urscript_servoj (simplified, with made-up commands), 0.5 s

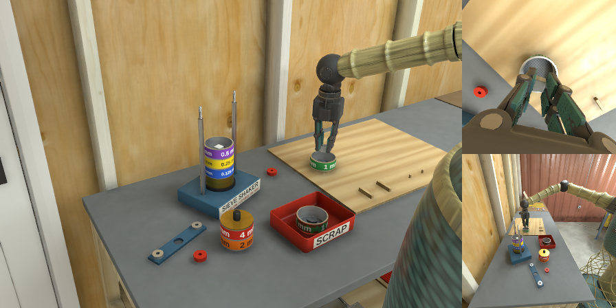R joints 111 43 49 80 -69 -69 -99, 867 -374 93, -1 -1 -100, -79 -61 1, 20. Torso joints 638. Camera -89 432 718, 78 -40 -48, -46 -89 0
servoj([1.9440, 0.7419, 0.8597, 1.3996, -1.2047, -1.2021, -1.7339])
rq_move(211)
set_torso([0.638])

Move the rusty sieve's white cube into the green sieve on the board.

servoj([1.9100, 0.7425, 0.8759, 1.3879, -1.2244, -1.1897, -1.7310])
rq_move(222)
